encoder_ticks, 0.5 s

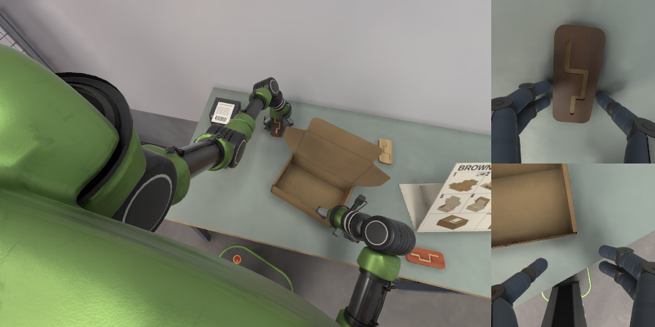R joints -12 -18 136 31 -94 111, 369 -121 146, 21 -8 -98, -9 -99 6, 66, tips 0 -42 141, 12 41 142, -12 41 143. L joints 8 37 44 39 -72 97, 691 247 17, 0 1 -100, 43 -90 -1, 62, tips 0 41 146, 12 -38 147, -12 -38 147. Torso joints 670. Base. Camera 87 34 856, 39 25 -89, 53 -85 0
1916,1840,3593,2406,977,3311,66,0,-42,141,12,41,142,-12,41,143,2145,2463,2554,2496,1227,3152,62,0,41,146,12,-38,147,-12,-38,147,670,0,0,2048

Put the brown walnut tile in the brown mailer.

1916,1841,3594,2406,977,3311,66,0,-42,141,12,41,142,-12,41,142,2144,2464,2551,2493,1228,3153,33,0,2,133,12,-6,138,-12,-6,139,670,0,0,2048
